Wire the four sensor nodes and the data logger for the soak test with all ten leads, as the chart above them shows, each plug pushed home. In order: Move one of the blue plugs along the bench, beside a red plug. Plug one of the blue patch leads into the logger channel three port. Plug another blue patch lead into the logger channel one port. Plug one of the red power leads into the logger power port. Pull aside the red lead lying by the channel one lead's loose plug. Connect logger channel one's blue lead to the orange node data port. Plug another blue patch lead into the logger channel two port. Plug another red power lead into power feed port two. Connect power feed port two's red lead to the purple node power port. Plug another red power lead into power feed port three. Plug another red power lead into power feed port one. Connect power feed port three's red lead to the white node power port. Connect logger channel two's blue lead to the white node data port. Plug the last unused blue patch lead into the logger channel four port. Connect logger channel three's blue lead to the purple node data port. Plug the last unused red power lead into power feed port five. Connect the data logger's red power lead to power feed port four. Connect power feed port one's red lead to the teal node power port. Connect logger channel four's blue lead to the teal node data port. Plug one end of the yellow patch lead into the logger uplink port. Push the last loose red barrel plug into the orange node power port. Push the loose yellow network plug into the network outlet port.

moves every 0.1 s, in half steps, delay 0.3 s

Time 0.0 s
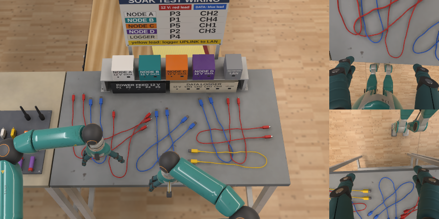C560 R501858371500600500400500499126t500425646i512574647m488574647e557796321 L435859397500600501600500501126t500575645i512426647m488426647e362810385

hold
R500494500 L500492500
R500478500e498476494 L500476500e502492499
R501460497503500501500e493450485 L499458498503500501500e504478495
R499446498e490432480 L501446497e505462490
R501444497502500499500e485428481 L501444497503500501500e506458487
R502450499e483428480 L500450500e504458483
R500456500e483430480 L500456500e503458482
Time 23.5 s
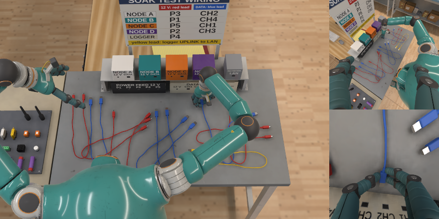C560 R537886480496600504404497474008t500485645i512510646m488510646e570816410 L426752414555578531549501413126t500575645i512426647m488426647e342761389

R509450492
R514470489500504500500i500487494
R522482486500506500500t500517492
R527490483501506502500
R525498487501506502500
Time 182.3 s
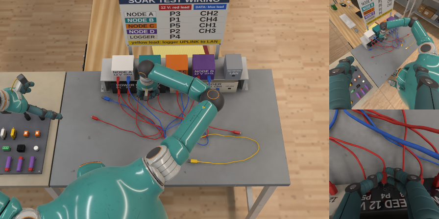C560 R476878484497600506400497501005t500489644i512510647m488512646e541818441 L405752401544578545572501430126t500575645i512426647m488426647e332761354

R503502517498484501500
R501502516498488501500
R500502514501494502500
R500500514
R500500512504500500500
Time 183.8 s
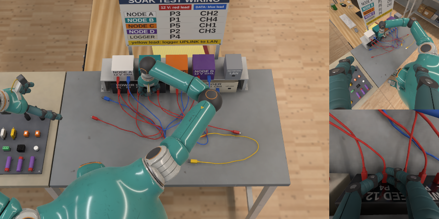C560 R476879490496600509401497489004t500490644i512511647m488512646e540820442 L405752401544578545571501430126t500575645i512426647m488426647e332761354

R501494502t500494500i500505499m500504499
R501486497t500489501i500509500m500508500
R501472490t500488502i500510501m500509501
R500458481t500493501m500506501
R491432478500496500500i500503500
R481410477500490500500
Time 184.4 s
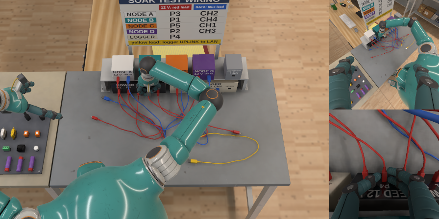C560 R477877490496599510401497490017t500482645i512516646m488517646e540819441 L405752402544578545572501430126t500575645i512426647m488426647e332761354

R467394478500484500500t500501500
R457396480497480499500
R449420480497476499500
R448452478497474499500
R456478483497478499500
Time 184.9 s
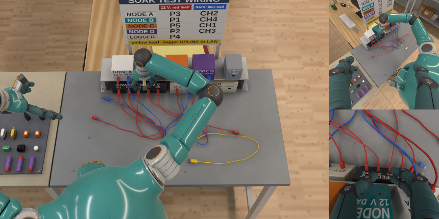C560 R471854484494599510402496481026t500478645i512521646m488521647e540811442 L405752401544578545571501430126t500575645i512426647m488426647e332761354

R465492486497484499500
R459500483497480499500
R448502478500474500500e461502517
R452504481500478500500e468492513
R459504483497482499500e473486510
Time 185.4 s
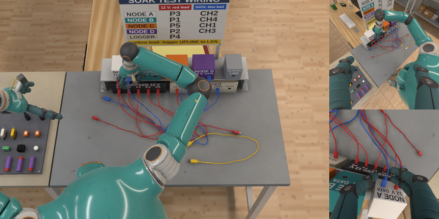C560 R459844479493600507408497462025t500479645i512521646m488521647e529810448 L405752401544578545572501430126t500575645i512426647m488426647e332761354

R459506483497480499500e471494511
R456510483500478500500
R452514481500476500500
R452512481500476500500
R458512482497480499500
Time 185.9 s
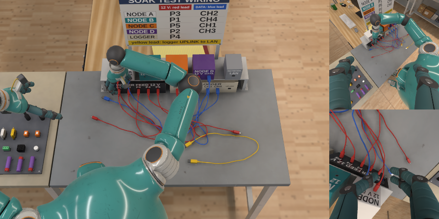C560 R446846474493600504418497443025t500479645i512521646m488521647e520809452 L405752401544578545572501430126t500575645i512426647m488426647e332761354

R464512485497484499500
R459520483500480500500
R449526480500476500500
R455524481499478498500
R465522486499484498500
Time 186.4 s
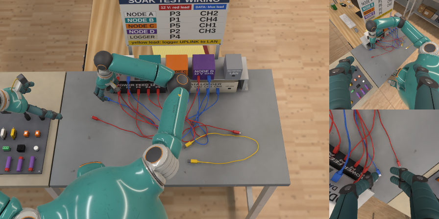C560 R435849470493600501431496428025t500479645i512521646m488521647e510812455 L405752401544578545572501430126t500575645i512426647m488426647e332761354

R469530489500486500500
R467542485500484500500
R460558482500480500500
R458568482500480500500
R465560486500484500500
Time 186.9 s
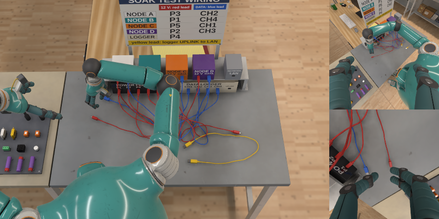C560 R424857465494600500445496417025t500479645i512521646m488521647e500816456 L405752401544578545572501430126t500575645i512426647m488426647e332761354

R475542490500488500500
R489522493
hold
R500500500
hold
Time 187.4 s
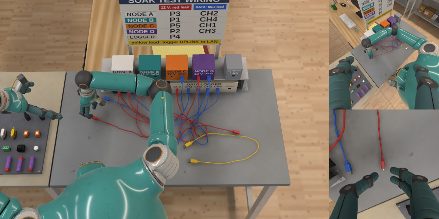C560 R415872462495600498457496410025t500479645i512521646m488521647e492824456 L405752401544578545572501430126t500575645i512426647m488426647e332761354

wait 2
R506520501500498500500
R510540501
R512554500499498498500
R509556499499498498500
R504546500500498500500
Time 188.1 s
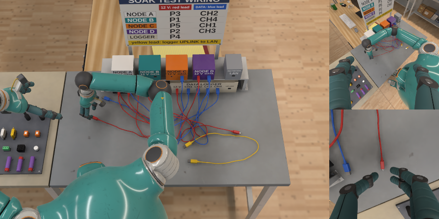C560 R415873462495600499458497409025t500479645i512521646m488521647e492825455 L405752401544578545572501430126t500575645i512426647m488426647e332761354

R502532499
R500516500
hold
R499508498t500499501
hold
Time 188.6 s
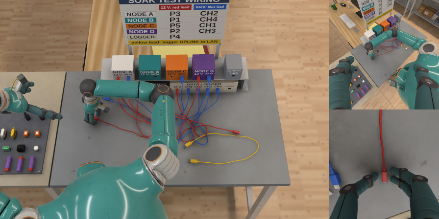C560 R417886462495600498459497409025t500479645i512521646m488521647e494831454 L405752401544578545572501430126t500575645i512426647m488426647e332761354

Rt500498501
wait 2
Rt500503501i500496500m500495500
hold
Rt500504500i500496500m500495500
Rt500505500i500496500m500495500
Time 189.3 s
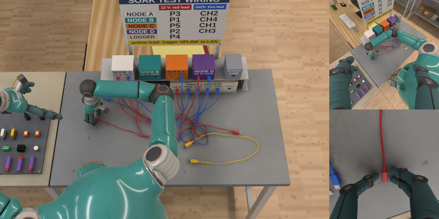C560 R417886462496600499459497409025t500479645i512521646m488521647e494831454 L405752401544578545572501430126t500575645i512426647m488426647e332761354

Rt500505500i500496500m500495500
Rt500505500i500496500m500495500
Rt500505500i500495500m500495500
Rt500505500i500495500m500495500
Rt500503500i500495500m500494500
